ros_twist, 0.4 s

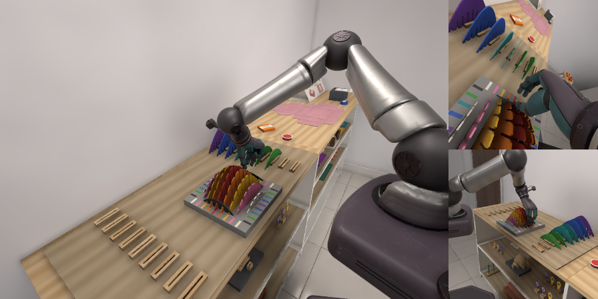R 513 35 93, 0 0 -100, 26 -97 0, 17, tips 15 29 125, 24 61 125, 6 61 125, -10 41 66, -22 39 60. Base. Camera 14 503 524, 71 -52 -48, -61 -79 -5

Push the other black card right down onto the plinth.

twist: {linear: {x: 0.001, y: 0.003, z: -0.009}, angular: {x: 0.00, y: 0.00, z: 0.00}}
gripper: {position: 0.013}
thumb: {thumb_x: 0.000, thumb_y: 0.000, thumb_z: 0.000}
index: {index_x: 0.000, index_y: 0.000, index_z: 0.000}
middle: {middle_x: 0.000, middle_y: 0.000, middle_z: 0.000}
ring: {ring_x: 0.000, ring_y: 0.000, ring_z: 0.000}
little: {little_x: 0.000, little_y: 0.000, little_z: 0.000}
cmd_vel: {linear: {x: 0.000, y: 0.000}, angular: {z: 0.000}}
